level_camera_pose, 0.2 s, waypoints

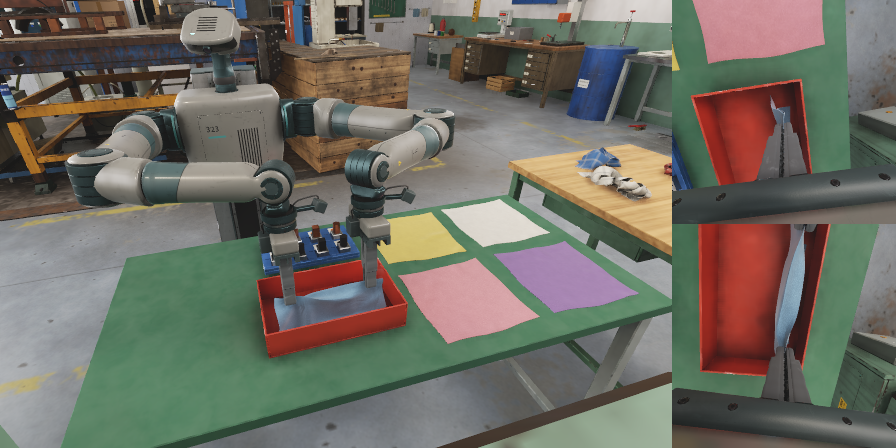R -113 536 604, 3 99 -10, 27 -11 -96, 2. L 61 535 653, 3 99 -10, 27 -10 -96, 2. Base. Camera 653, -1 51 86, 100 3 0
R472634401503599490527489404002 L515634413503599490527490404002 B500500500

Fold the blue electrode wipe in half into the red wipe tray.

R470638405505599484526483405001 L514638417504599484527483405000
